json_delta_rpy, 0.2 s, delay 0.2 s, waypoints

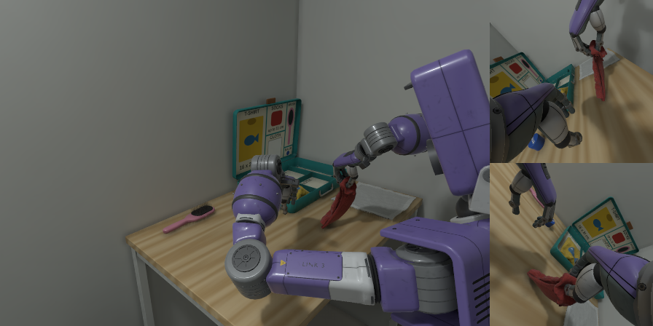R 535 -52 174, 14 -30 -94, 96 27 5, 4, tips 17 40 122, 21 59 125, 4 59 124, -13 56 122. L 583 142 123, 10 -14 -98, -57 81 -17, 39, tips 15 -20 124, 21 -74 125, 4 -74 125, -13 -75 122. Base. Camera -159 661 581, 85 -42 -33, -45 -89 -2

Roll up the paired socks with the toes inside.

{"right": {"position": {"x": -5.2, "y": -4.8, "z": 35.2}, "rotation": {"roll": -3.3, "pitch": -0.9, "yaw": 3.4}, "grip": 0.00, "thumb": {"thumb_x": 0.3, "thumb_y": 7.9, "thumb_z": -2.9}, "index": {"index_x": 0.3, "index_y": -5.9, "index_z": -2.0}, "middle": {"middle_x": 0.1, "middle_y": -1.9, "middle_z": -0.8}, "ring": {"ring_x": 0.0, "ring_y": 0.1, "ring_z": 0.0}}, "left": {"position": {"x": -0.1, "y": 0.0, "z": 0.1}, "rotation": {"roll": 0.0, "pitch": 0.1, "yaw": 0.1}, "thumb": {"thumb_x": 0.2, "thumb_y": -0.4, "thumb_z": 0.0}, "index": {"index_x": 0.0, "index_y": 0.7, "index_z": 0.0}, "middle": {"middle_x": 0.0, "middle_y": -0.1, "middle_z": 0.0}, "ring": {"ring_x": 0.0, "ring_y": -0.1, "ring_z": 0.0}}, "base": {"forward": 0.4, "left": 0.1, "turn_left": 0.0}}
